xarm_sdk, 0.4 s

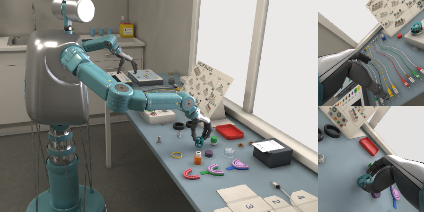R 576 -487 58, 0 0 -100, 100 8 0, 33, tips 15 20 125, 24 68 126, 7 69 126. L 464 311 165, 0 0 -100, -100 0 0, 96, tips 15 12 123, 21 -106 124, 4 -106 125. Base. Camera -110 -1646 716, 36 86 -36, 93 -37 3
right.set_servo_cartesian([575.9, -486.5, 58.0, 179.9, 0.1, 94.5])
right.set_gripper_position(291)
right.move_thumb(15.5, 20.5, 124.9)
right.move_index(24.4, 68.0, 125.7)
right.move_middle(6.9, 68.7, 126.0)
left.set_servo_cartesian([463.8, 310.7, 164.7, -179.8, -0.1, -90.2])
left.set_gripper_position(850)
left.move_thumb(15.1, 12.0, 123.1)
left.move_index(21.2, -105.6, 124.2)
left.move_middle(4.1, -106.2, 125.3)
base.move(0.0, 0.0, 0.0)

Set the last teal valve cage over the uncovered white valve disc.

right.set_servo_cartesian([573.8, -455.4, 131.5, 180.1, -0.3, 94.4])
right.set_gripper_position(162)
right.move_thumb(15.4, 24.4, 124.5)
right.move_index(24.3, 67.4, 125.5)
right.move_middle(6.8, 65.7, 125.3)
left.set_servo_cartesian([463.8, 310.8, 164.7, -179.8, -0.1, -90.2])
base.move(0.0, -0.1, 0.0)
